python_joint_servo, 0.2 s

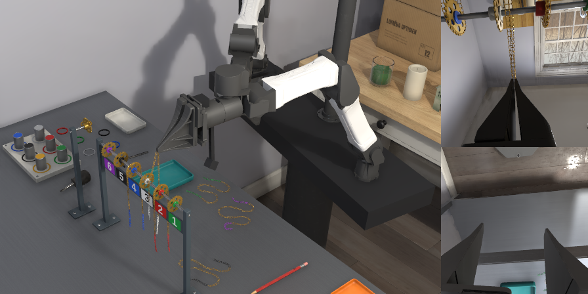R joints 51 27 76 75 91 51, 270 7 953, 4 1 -100, 0 100 1, 75. L joints -2 32 64 -6 95 0, 711 335 1177, 99 12 0, -12 99 0, 2. Camera 1196 1385 1982, -42 -71 -57, -87 50 3
right.servo_j([0.890, 0.470, 1.328, 1.314, 1.594, 0.891])
right.gripper.move(0.075)
left.servo_j([-0.033, 0.550, 1.119, -0.100, 1.654, 0.000])
left.gripper.move(0.002)

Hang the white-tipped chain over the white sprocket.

left.servo_j([-0.022, 0.532, 1.167, -0.101, 1.664, 0.002])
left.gripper.move(0.001)
